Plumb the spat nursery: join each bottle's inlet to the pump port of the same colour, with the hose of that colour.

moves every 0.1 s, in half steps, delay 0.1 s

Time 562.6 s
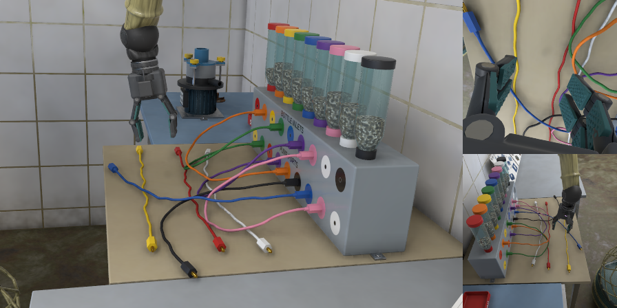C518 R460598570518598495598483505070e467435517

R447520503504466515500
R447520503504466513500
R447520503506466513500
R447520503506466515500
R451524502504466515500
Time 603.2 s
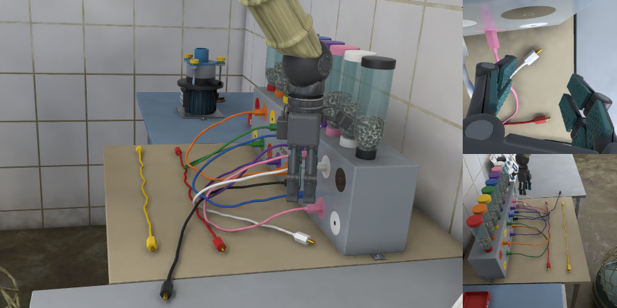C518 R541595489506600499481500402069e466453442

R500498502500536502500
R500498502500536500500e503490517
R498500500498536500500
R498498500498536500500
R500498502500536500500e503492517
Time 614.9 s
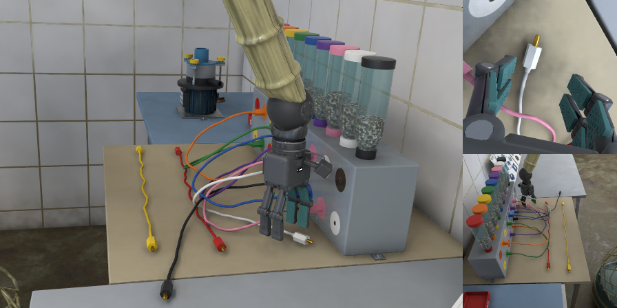C518 R535617495504600496433500426070e475461460

hold
hold
R503498509502500502460
R506498513505502505460
R510498516505504505460
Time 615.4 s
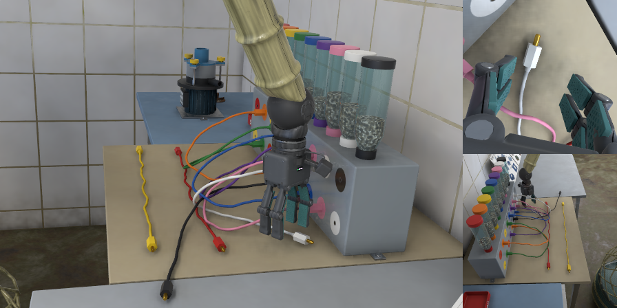C518 R535617495503600497433500426070e474461460

R508500513505504505471
R505500509
R503500505
R501502504
R500506502
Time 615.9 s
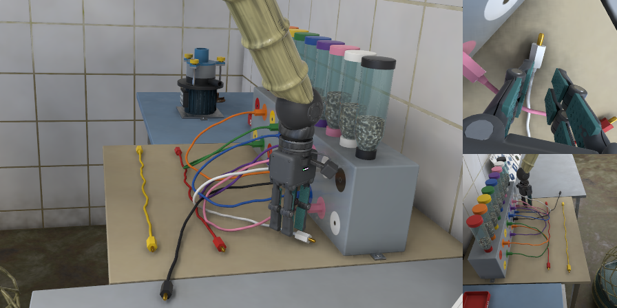C518 R537617497500600500431501428027e475465457

R500508502
hold
R494506497
R489504492
R487506490
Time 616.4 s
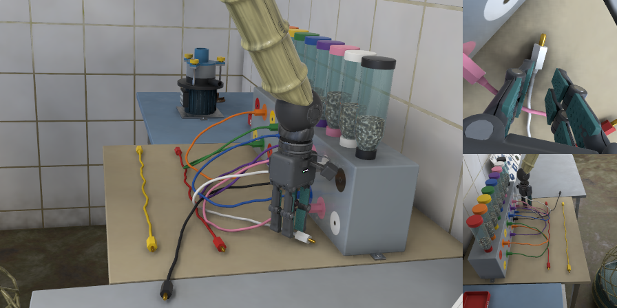C518 R537618498501600501431501427028e475465457

R487506490498500502508
hold
hold
hold
R496504499
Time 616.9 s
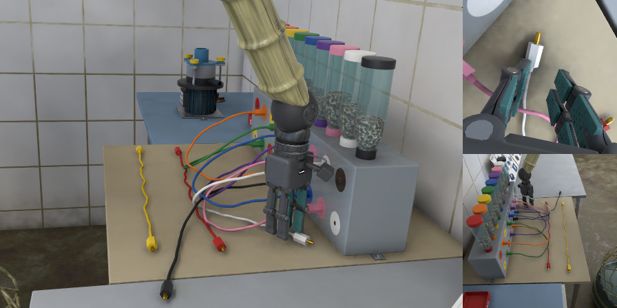C518 R535618496501600500431501428035e474464457

hold
hold
hold
R496514499496500497500
R498520500493500495500e509500534
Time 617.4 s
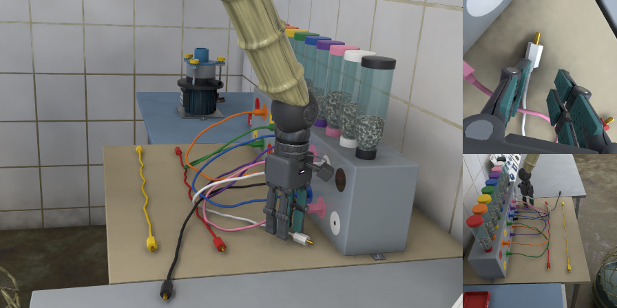C518 R535618496501600500431501428035e474464457

R496522497492500497500e508508526
R495522495496500501478
hold
hold
hold
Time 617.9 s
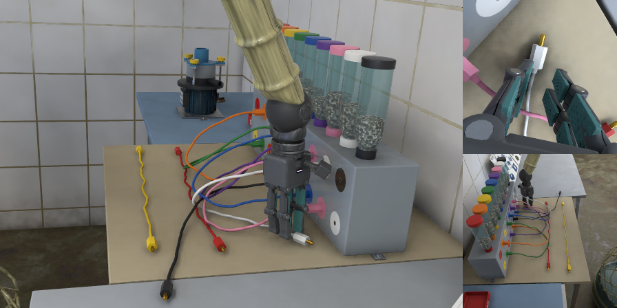C518 R536618497506600498431503427020e475462461

R493520493
R493504493
R493488491497498506500
R497482493497486504500
R498482498500472502486
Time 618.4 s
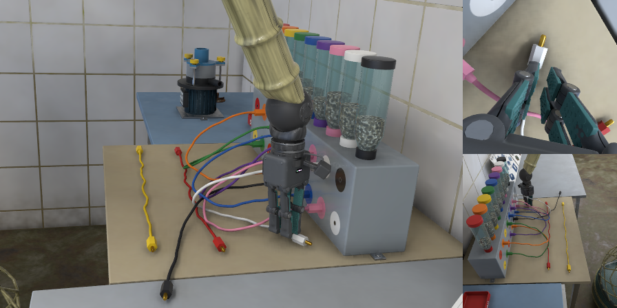C518 R535618495505600497432501427014e475461461

R498488498500464500500
R501490494500462500500e493506468
R504490490500462500500e493506468
R504490488500462500500e491506466
R504488488500464500500e491506468
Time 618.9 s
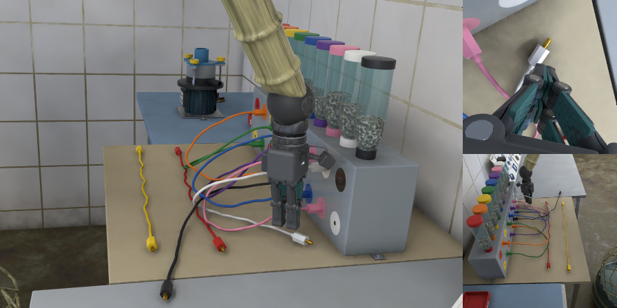C518 R535615494505600498455500411000e473461454

R502488488500464500500e491508468
R504488488500462500500e489508466
R504490488500462500500
R504492490500464500500
R503492492500464498500
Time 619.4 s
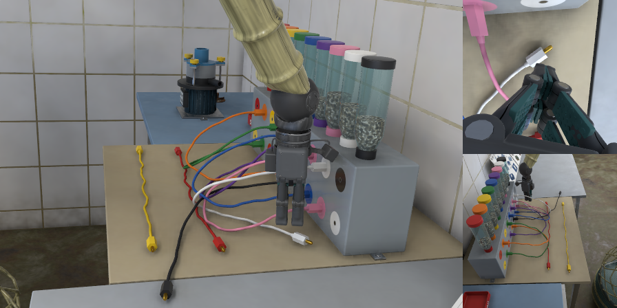C518 R537611490505600500492500400000e470463445

R505494495500464498500
R507496497500466500500
R512506498500476500500
R518514499500488500500e504526499
R514512500e504520501
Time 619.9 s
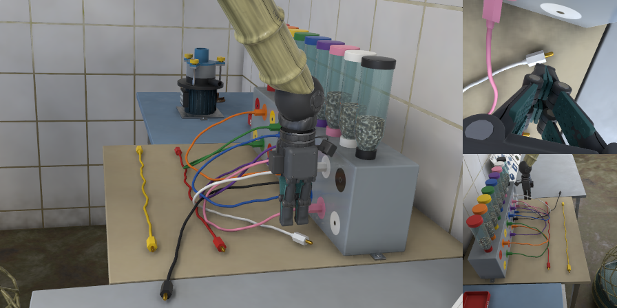C518 R538610489505600501521500402000e469465440

R504504501e502508500
hold
hold
R497500504500508500540
R495500505500518500540
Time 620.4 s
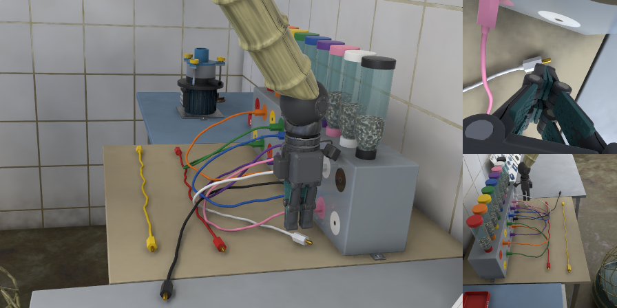C518 R540612489505600501524500403000e469468440

R493500507500528500540
R490500509500534500523
R490500513498536500500e507490521
R490502513498538500500e506488523
R492504511500538500500
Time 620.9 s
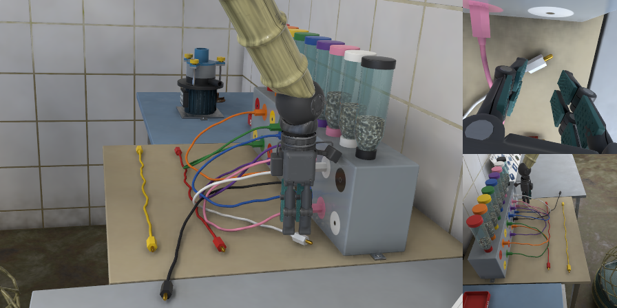C518 R539613491506600500498500400044e471465445

R494502511500538500500
R494502511500538500500
R494500513500538500500
R494502511500538500500
R496502512500538500500e506494525
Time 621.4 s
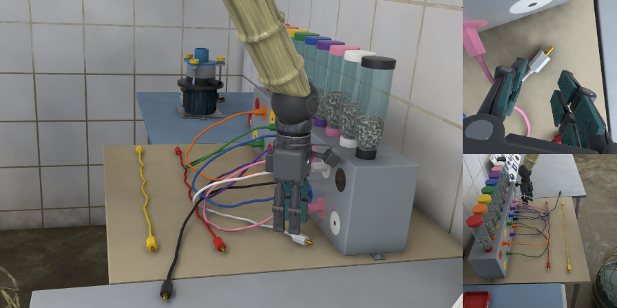C518 R537614493505600498463500407044e473462453

R494504511500538502500e506496525
R496504512500536500500e506496525
R496502510500530500500
R497502506500520500500
R499500504500510500500
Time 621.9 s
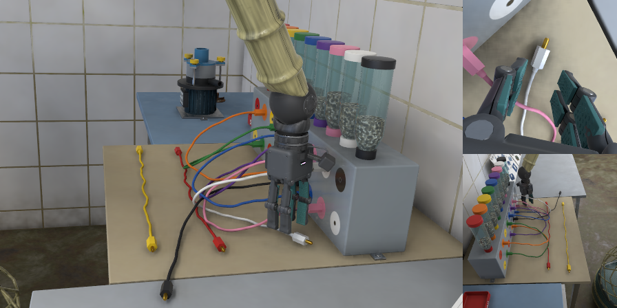C518 R536615496504600497434500425044e474460459

hold
hold
hold
hold
hold
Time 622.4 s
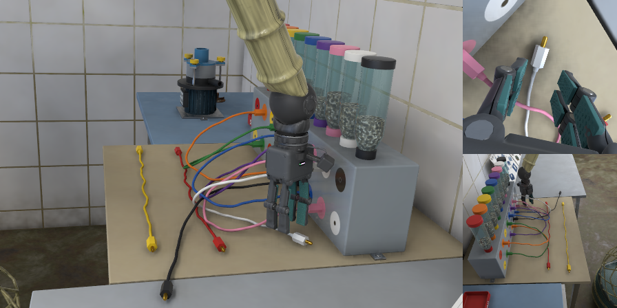C518 R536615496504600497431500428044e474460461

hold
hold
R503504505498502500492
R505510507
R503516505
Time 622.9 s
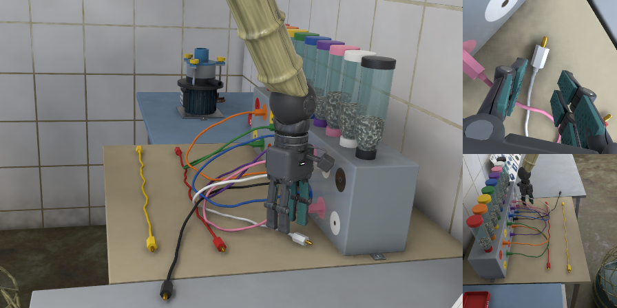C518 R536615497504600496431500428044e475460461

R502522500
R500526500
R498526500
R498518502
hold
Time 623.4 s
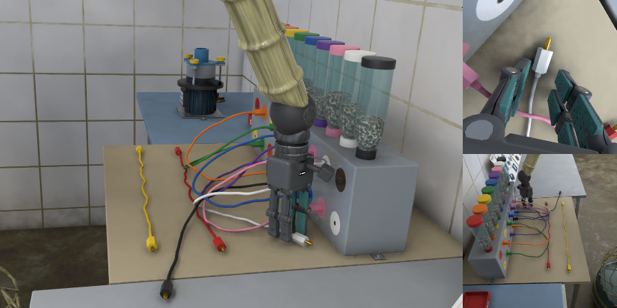C518 R537621497504600496430501428036e476464463

hold
R498502500498502502478
hold
hold
R500500502500500500500
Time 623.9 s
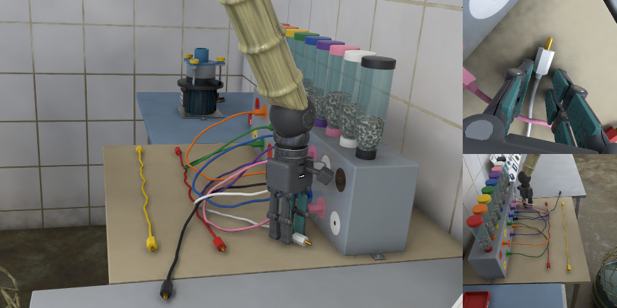C518 R537622497504600496430500429018e476465464

R500498500
R500482500
R500466500e493476491
R500470502e495484491
hold
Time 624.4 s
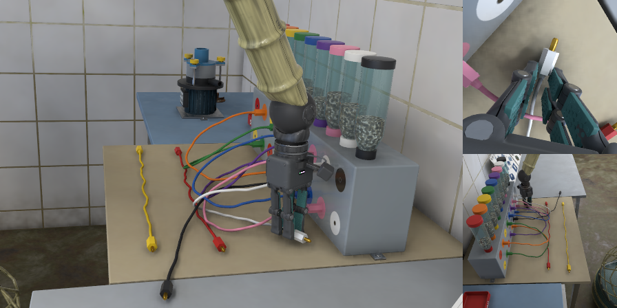C518 R537618497505600497430501428017e475462463

hold
hold
hold
R500494500498484500500
R501492496498468500490
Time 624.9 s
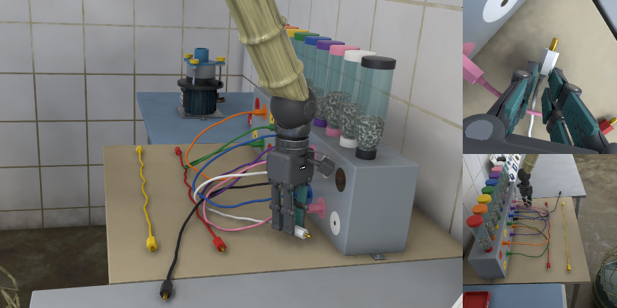C518 R537617497504600497430501429017e475461462

R501492494500462502500
R501490492500462500500
R500488490500462500500e491502466
R500486488500462500500e490504462
R501486484500464500500e490504464
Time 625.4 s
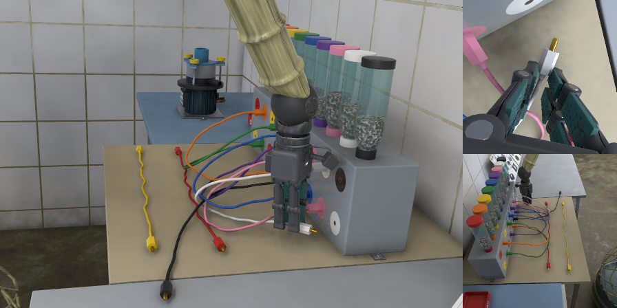C518 R537615495505600497457500410016e473462455

R501486484500464500500e488502464
R501488484500462500500e489504466
R500490486500462500500e489504468
R502490490500462500500e491508470
R502492490500462500500e490508472
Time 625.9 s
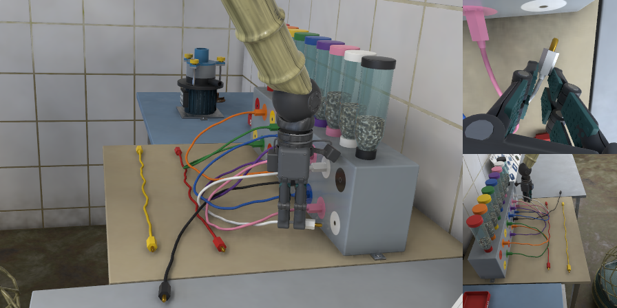C518 R538612491505600499491500400016e470463446

R501494492500464500500e492508476
R503498492500466500500e493512479
R512506498500476500500
R518512499500488500500
R514512500
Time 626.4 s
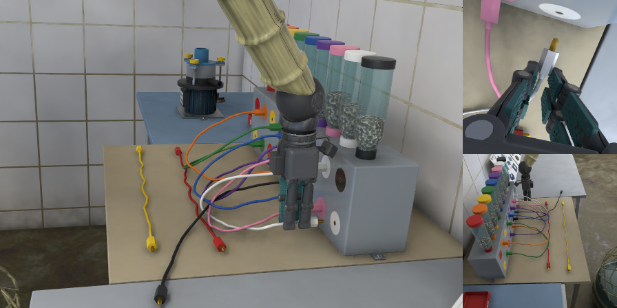C518 R539611489505600501522500403016e469466440

R504504501500500498500
hold
hold
hold
hold
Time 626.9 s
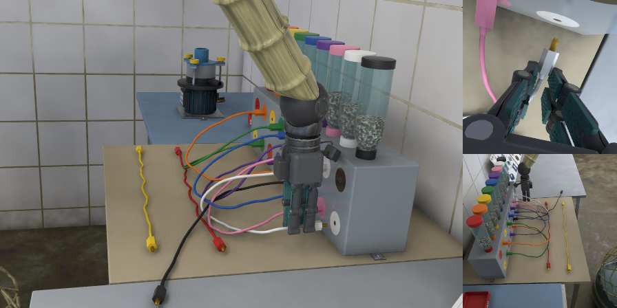C518 R541613488506600501524500403016e469468441

hold
hold
R504498503500498502500
R509498506500496502500
R513498508500494502500
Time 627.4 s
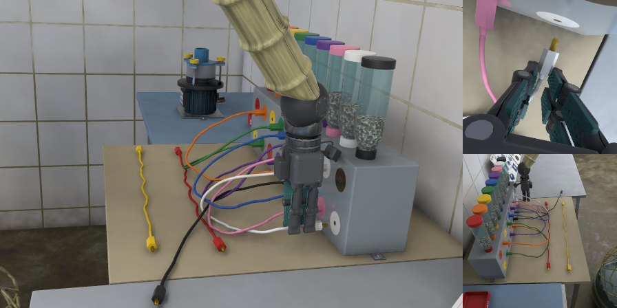C518 R541613489505600501524500403016e470468441

R513498508498494502500
R511498506
R509498506
R508498503
R510498504
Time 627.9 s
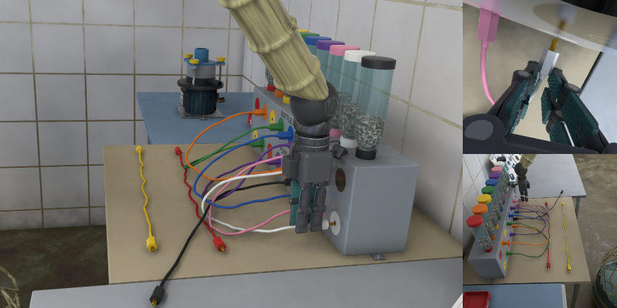C518 R544613490504600500528499404016e471470444

R512498504502500498500
R513500504503500494500
R517500505501500492500
R519498507502500490500
R523498508502500490500
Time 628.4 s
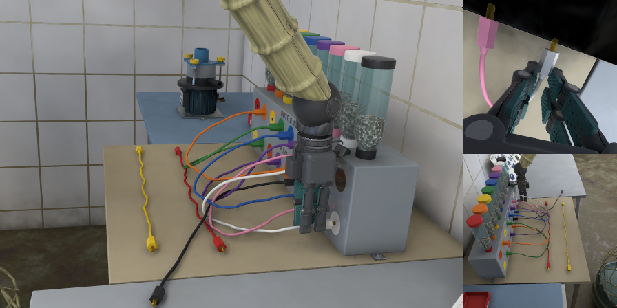C518 R546613490505600501528500404016e471471444

R525496508504500490500e499504496
R531494509
R535494510
R534494514
hold
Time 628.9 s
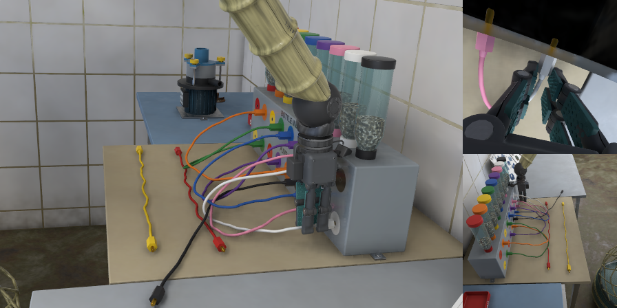C518 R547613490507600502528500404017e471472444

hold
hold
hold
R529496511
R529496509
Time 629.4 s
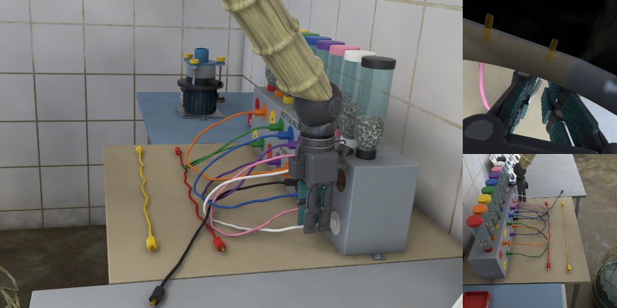C518 R548613491507600501527499404016e472472445

hold
hold
R517498507
R510500504
R506500503
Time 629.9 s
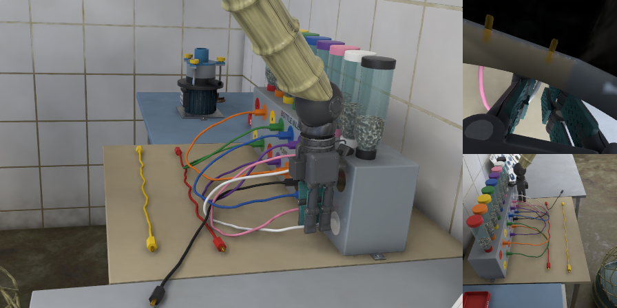C518 R548613491508600502527500404016e471472444

R504500503501498494513
hold
R504500503501500496500
hold
R496494499
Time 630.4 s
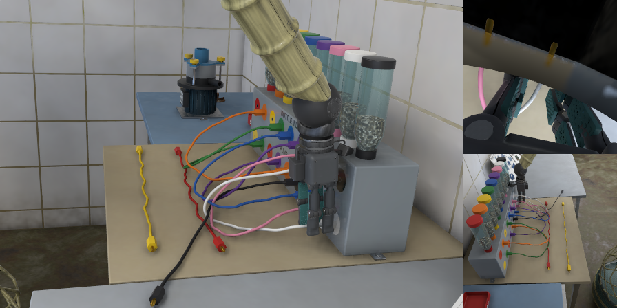C518 R549613491510599502528500404030e471471444

R490478498
R484460497
R468436495e475448466
R455422491e467440454
R450434482500510500500
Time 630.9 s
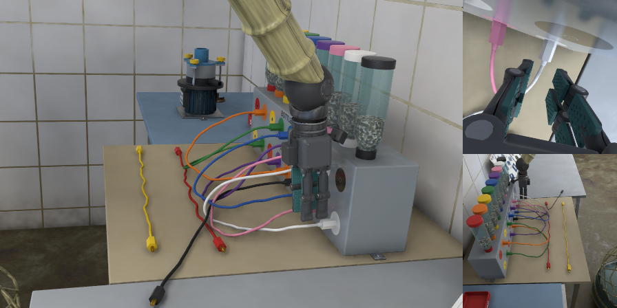C518 R545605490511599503528499404030e468463440

R453460478500520502500
R461484477500528502500
R467498476500534502500
R466504474502538502500e489480492
R462506473502538502500e489486490
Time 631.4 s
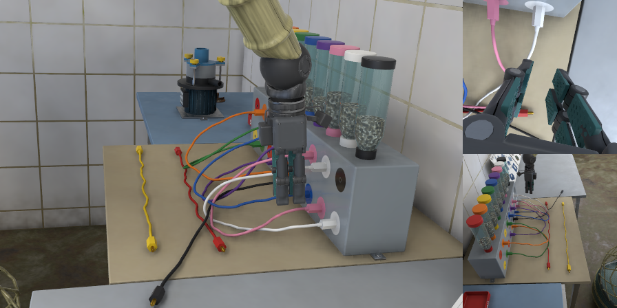C518 R533596484511599501505500400030e462451434

R462506473500536502500e491484494
R464506474500536502500
R463506476500536502500
R464506474500536502540
R462506473500536502500e494484499
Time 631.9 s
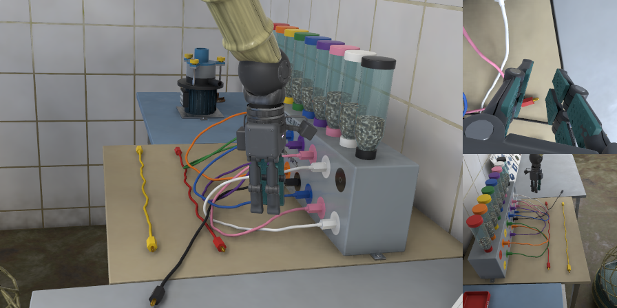C518 R523598476510600498470501405030e459446432

R464506474500536500500e494486499
R464508474500538500500
R464506474500538502500
R463504476502536502500
R464506474502536502500
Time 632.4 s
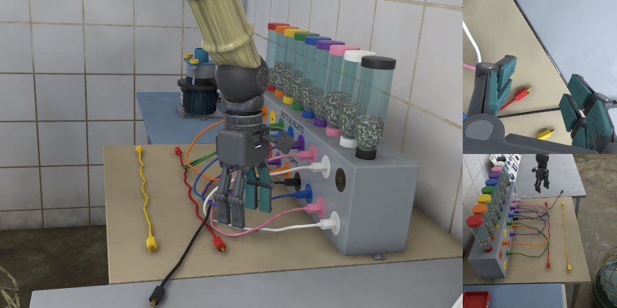C518 R513600469508600495439501421070e458441433

R462508473500536502500e495486503
R464506474500536500500e497486506
R463506476500536500500e497486508
R464506474500536502500
R464506474500536502500
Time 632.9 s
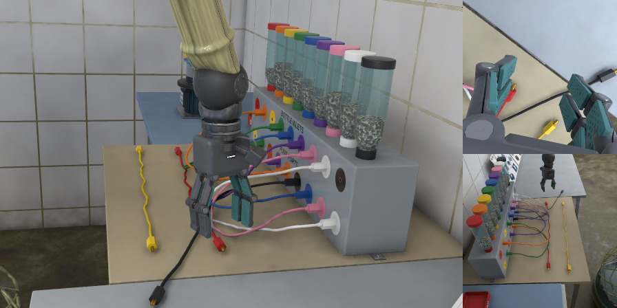C518 R503602461506600494416502446070e456437435

R464506474500536502500
R464506474500536502500e499490506
R463504476500536500500e497490504
R464504474500536500500e499490508
R464506474502536502500e500492510
